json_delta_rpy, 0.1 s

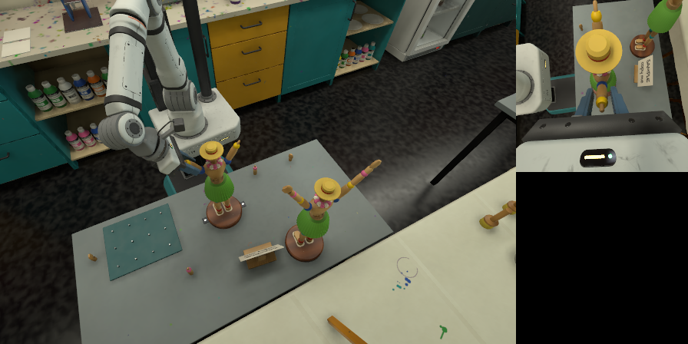R 458 -101 1067, 4 51 -86, 100 -7 0, 31. Base. Camera 924 -171 1662, -49 30 -82, 51 86 1

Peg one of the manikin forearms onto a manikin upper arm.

{"arm": {"grip": 0.34}}
